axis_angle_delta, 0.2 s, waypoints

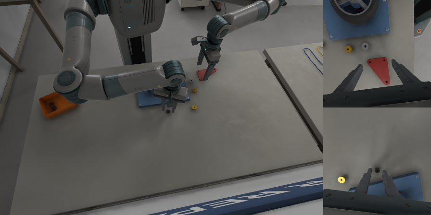R 581 -32 814, 0 0 -100, -59 -81 0, 36. L 441 227 825, 0 0 -100, -98 19 0, 96. Base. Camera 896 -216 1508, -42 20 -88, 38 92 2

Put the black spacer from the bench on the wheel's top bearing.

right position: 0.0 -0.2 -1.9; rotation: 0.88 0.22 -0.41 0.8
left position: 0.0 0.1 0.1; rotation: -0.16 -0.23 0.96 0.9
base: 0.0 0.1 0.0
